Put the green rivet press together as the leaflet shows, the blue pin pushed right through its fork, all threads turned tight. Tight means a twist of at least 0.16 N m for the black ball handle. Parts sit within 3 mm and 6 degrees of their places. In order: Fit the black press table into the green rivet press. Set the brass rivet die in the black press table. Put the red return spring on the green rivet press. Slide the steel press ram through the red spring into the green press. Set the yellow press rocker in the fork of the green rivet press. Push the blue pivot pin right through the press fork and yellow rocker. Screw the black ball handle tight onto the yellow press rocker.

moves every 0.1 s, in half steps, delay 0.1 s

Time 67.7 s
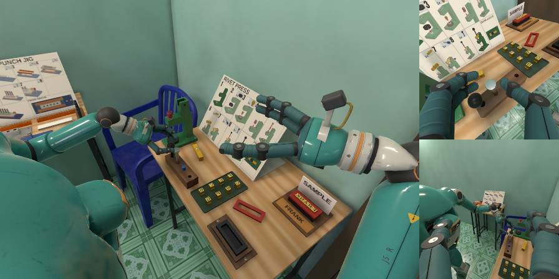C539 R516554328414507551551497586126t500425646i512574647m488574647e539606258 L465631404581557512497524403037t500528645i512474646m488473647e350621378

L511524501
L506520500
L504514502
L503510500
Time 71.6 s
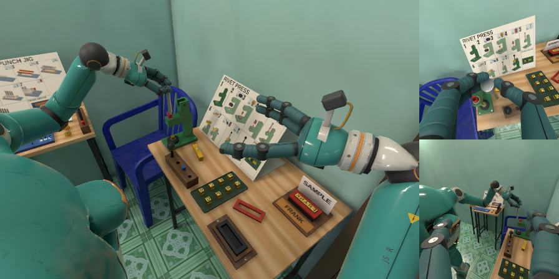C539 R516554328414507551551497586126t500425646i512574647m488574647e539606258 L462582426570557543536524410014t500516644i512492644m488480647e367599401

L478512584501482499500
L484522560501488499500t500493498
L491528535501492501500
L496530514
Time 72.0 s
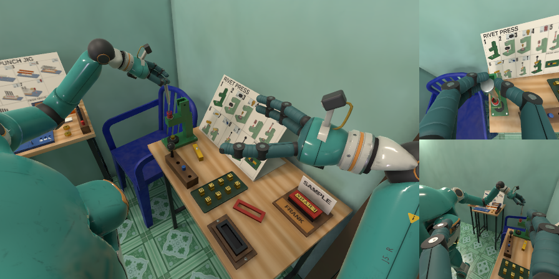C539 R516554328414507551551497586126t500425646i512574647m488574647e539606258 L458584444564557552547524415014t500516644i512492644m488480647e365598401

L500526503500498500500
L500518500t500494498i500499501m500509498
L500510500
Li500499501m500508498
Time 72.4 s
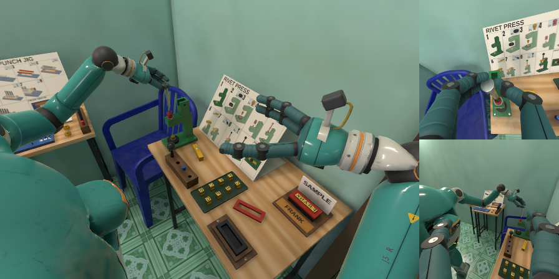C539 R516554328414507551551497586126t500425646i512574647m488574647e539606258 L457590446562558553548525416014t500517645i512491644m488480647e364601399

Lt500496499i500499501
Lt500497499i500498500m500507497
Li500498500m500506498
Lt500498499i500497500
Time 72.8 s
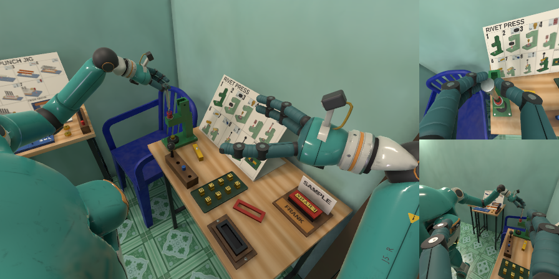C539 R516554328414507551551497586126t500425646i512574647m488574647e539606258 L457590446562558553548525416015t500517645i512490645m488481647e364602399

L500500500t500497499i500498500m500506498
Lt500494498i500501500m500507498
Lt500492497i500503499m500509497
Lt500490497i500504499m500510497
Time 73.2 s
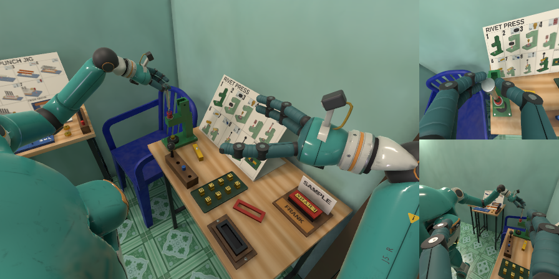C539 R516554328414507551551497586126t500425646i512574647m488574647e539606258 L457590446562558553548525416017t500518645i512488645m488481647e364602399

Lt500491497
Lt500493498
L499506499t500495498i500499500m500508497
L501518499t500496499i500498501m500507498
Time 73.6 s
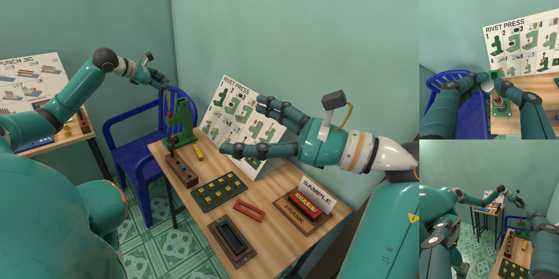C539 R516554328414507551551497586126t500425646i512574647m488574647e539606258 L457590446562558553548525416014t500517645i512491644m488481647e364602399

L501526499t500497499i500497501m500506498
L500530500t500497499
L500532500t500497499i500498501
L500532500
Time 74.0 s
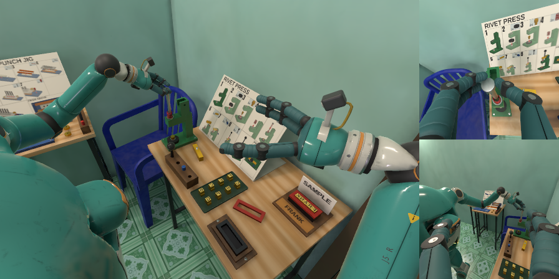C539 R516554328414507551551497586126t500425646i512574647m488574647e539606258 L457596446562558553549525416016t500518646i512489645m488481647e363605397

L501534499
L500536500
L500542500
L500542500
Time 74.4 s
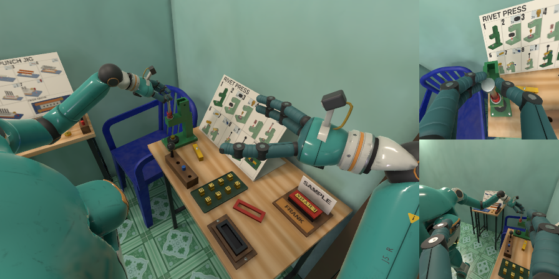C539 R516554328414507551551497586126t500425646i512574647m488574647e539606258 L457603446562558553549525416017t500518646i512488646m488481647e362609394

L500540500
L500534500
L499532499t500497499m500505499
L499530499
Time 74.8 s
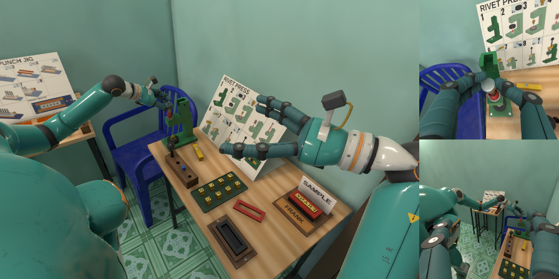C539 R516554328414507551551497586126t500425646i512574647m488574647e539606258 L457612446562558553549524416017t500518646i512488646m488481647e360613390

L500526500
L500518500i500499500
L500512500
L500508500
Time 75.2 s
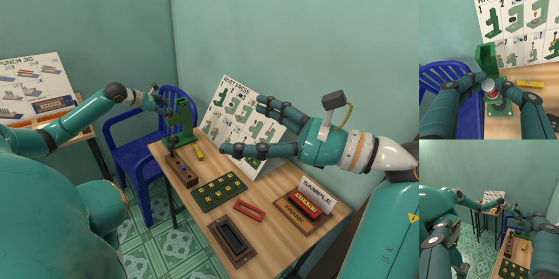C539 R516554328414507551551497586126t500425646i512574647m488574647e539606258 L457618446562558553549525416017t500518646i512488646m488481647e359616388

hold
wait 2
Lt500498499m500503499
L499498499t500499500m500501500
Lt500502500i500498500m500498500
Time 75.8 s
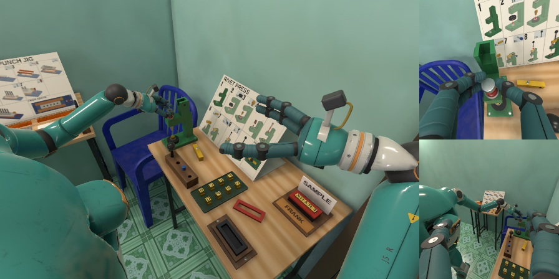C539 R516554328414507551551497586126t500425646i512574647m488574647e539606258 L457619446562558553549525416018t500518646i512487646m488481647e359616387

L499498499t500503500i500497500m500497500
L492490494t500504500i500495500m500496500
L485482486t500507500i500490501m500493500
L481474482t500507500i500490501m500495500
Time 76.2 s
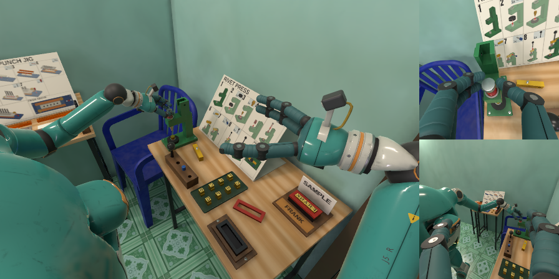C539 R516554328414507551551497586126t500425646i512574647m488574647e539606258 L456618445562557553549525416023t500521646i512484646m488478647e359616387

L477470480e476482503
L478474482i500495500
L485480486
L493490493
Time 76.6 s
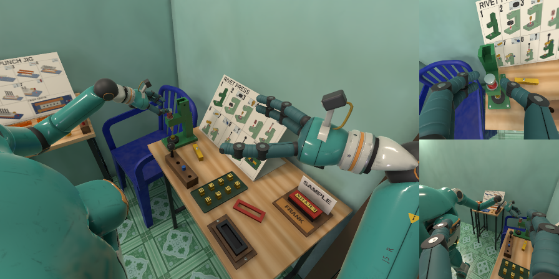C539 R516554328414507551551497586126t500425646i512574647m488574647e539606258 L452612441562557553549525416037t500528646i512475647m488473647e354613388

L499496499
hold
hold
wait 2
L500478500
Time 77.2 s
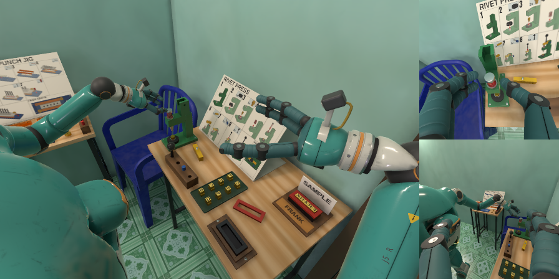C539 R516554328414507551551497586126t500425646i512574647m488574647e539606258 L451611440562558553549525416038t500528646i512473646m488473647e353613388

L500458500
L500454500
L499460501
L500474500
